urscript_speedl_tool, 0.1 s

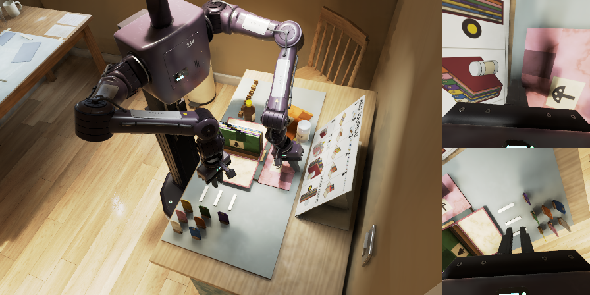R -117 988 618, -1 100 0, -69 0 -72, 14. L 181 1151 765, 40 91 -16, -84 43 33, 0. Base. Camera 1185, -8 79 61, 99 10 0

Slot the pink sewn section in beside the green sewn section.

speedl(in_tool([-0.004, -0.002, -0.002, 0.00, 0.00, 0.00]), a=5) # right
rq_move(223) # right
speedl(in_tool([-0.003, -0.022, -0.081, -0.21, 0.00, -0.01]), a=5) # left
rq_move(255) # left
set_base([0.000, 0.000, 0.00])
